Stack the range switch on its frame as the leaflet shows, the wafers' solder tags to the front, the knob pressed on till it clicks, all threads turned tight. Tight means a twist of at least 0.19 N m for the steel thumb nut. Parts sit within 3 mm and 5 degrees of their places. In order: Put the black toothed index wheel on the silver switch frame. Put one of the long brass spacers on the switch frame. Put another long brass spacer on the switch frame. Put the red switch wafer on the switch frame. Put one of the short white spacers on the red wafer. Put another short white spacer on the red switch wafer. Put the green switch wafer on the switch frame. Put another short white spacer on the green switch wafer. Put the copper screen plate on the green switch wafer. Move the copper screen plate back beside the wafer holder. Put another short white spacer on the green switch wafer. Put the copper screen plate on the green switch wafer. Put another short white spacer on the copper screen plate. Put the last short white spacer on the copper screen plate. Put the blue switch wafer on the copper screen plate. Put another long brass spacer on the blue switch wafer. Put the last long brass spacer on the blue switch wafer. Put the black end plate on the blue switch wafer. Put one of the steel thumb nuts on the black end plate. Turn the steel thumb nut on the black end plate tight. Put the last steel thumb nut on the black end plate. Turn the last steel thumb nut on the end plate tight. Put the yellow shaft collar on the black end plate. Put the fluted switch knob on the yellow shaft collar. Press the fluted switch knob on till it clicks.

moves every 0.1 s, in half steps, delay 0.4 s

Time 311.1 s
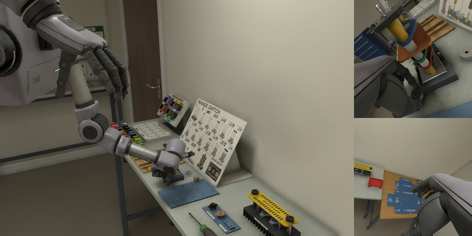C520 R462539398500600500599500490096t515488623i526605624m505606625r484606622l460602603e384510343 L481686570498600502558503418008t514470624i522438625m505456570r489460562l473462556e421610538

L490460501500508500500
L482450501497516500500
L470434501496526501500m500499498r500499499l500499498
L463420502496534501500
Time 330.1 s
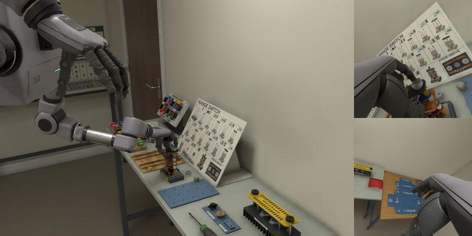C520 R462539399500600500599500490096t515488623i526605624m505606625r484606622l460602603e384510343 L486652578524594525432534435027t515480624i524419626m505457574r489460566l473462559e376605553

Li498521496
Li498522496
Li498522496
Li498523495
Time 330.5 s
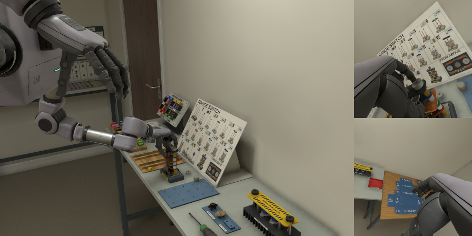C520 R462539399500600500600500490096t515488623i526605624m505606625r484606622l460602603e384510343 L486652579524594525432534435026t515480624i523421626m505457574r489460566l473462559e376605553

Li498523495
Li498524494
hold
Li498524494
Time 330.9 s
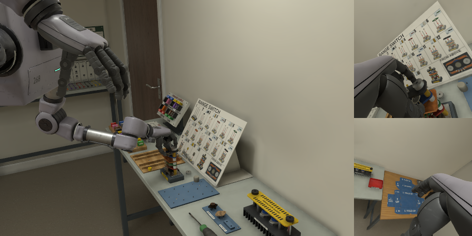C520 R462539399500600500600500490096t515488623i526605624m505606625r484606622l460602603e384510343 L486652579524594525432534435025t515480624i523423626m505457574r489460566l473462559e376605553

Li498525494
hold
Li498525493
Li498525493
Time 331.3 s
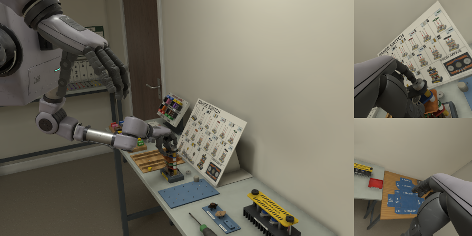C520 R462539399500600500600500490096t515488623i526605624m505606625r484606622l460602603e384510343 L486652579524594525432534435025t515480624i523424626m505457574r489460566l473462559e376605553

hold
Li498525492
Lt500501500
L499502493i498524493
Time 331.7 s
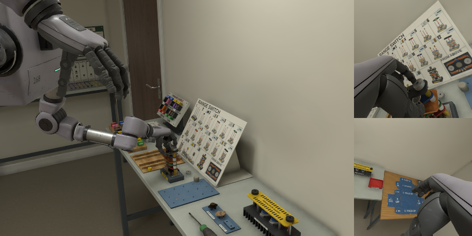C520 R462539399500600500600500490096t515488623i526605624m505606625r484606622l460602603e384510343 L486652580523594525432534435024t515480624i523425626m505457574r489460566l473462559e376605553

L507500502
L511492506t500501500
L510484505i499517494
L506480503499502501500i499512495
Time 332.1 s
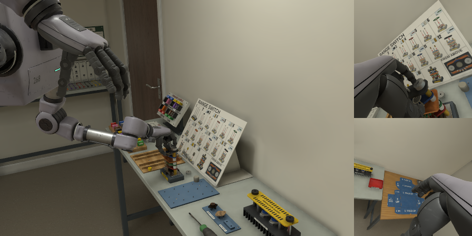C520 R462539399500600500600500490096t515488623i526605624m505606625r484606622l460602603e384510343 L486652580523594525432534435024t515481624i523427625m505457574r489460566l473462559e376605553

L501480501496502504500i499508497
L496486501491502508500i500501500
L494490503487502512500i501494502
L494492505485502514500i501484504
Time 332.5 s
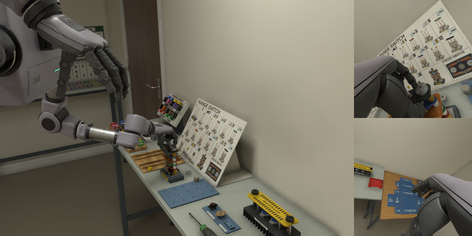C520 R462539399500600500600500490096t515488623i526605624m505606625r484606622l460602603e384510343 L488650582523594525432534435019t515482624i522439623m505457574r489460566l473462559e378605556

L493494504484502515500i501484504
L491494503485502517500
L493494504485504517500i501495501
L494496503485504514500
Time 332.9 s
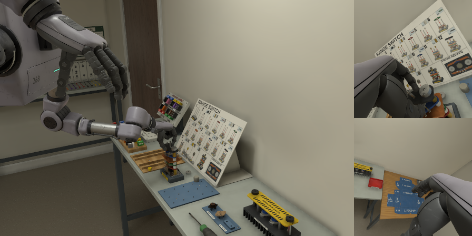C520 R462539399500600500599500490096t515488623i526605624m505606625r484606622l460602603e384510343 L487648582517597517429524434018t515482624i522440622m505457574r489460566l473462559e379605560

L494502503488502511500
L496512501494500508500
L499520501
L500520500499500501500
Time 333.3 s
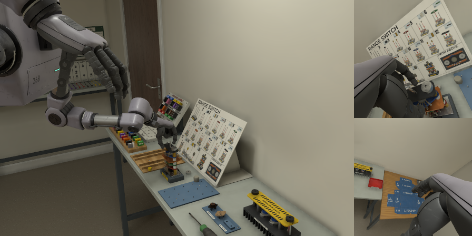C520 R462539399500600500600500490096t515488623i526605624m505606625r484606622l460602603e384510343 L485647582506600506426509434025t515482624i523426625m505457574r489460566l473462559e381603567

hold
hold
hold
hold
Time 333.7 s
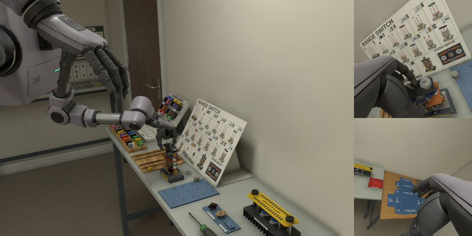C520 R462539399500600500600500490096t515488623i526605624m505606625r484606622l460602603e384510343 L484650582501600502425502434026t515482624i523426625m505457574r489460566l473462559e383602571

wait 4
L502500490
L505500482
L505500479
L503500486
L506500486499500499500
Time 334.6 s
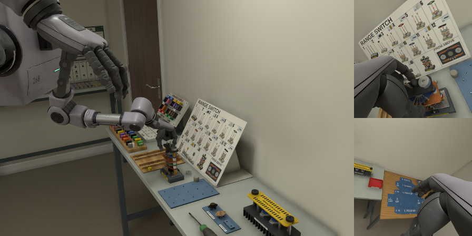C520 R462539399500600500600500490096t515488623i526605624m505606625r484606622l460602603e384510343 L484650582501600502425502434026t515482624i523426625m505457574r489460566l473462559e383602570

L509502486
Li500506499
Li499509499
Li499511499
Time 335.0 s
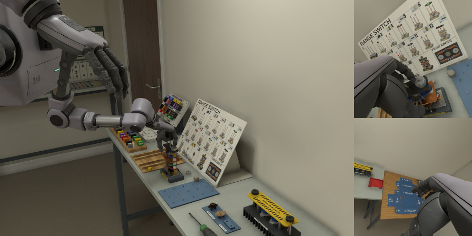C520 R462539399500600500600500490096t515488623i526605624m505606625r484606622l460602603e384510343 L484650580501600502426502433028t515482624i523422626m505457574r489460566l473462559e383604566

Li499512499
Li499514499
Li499515498
Li499516498
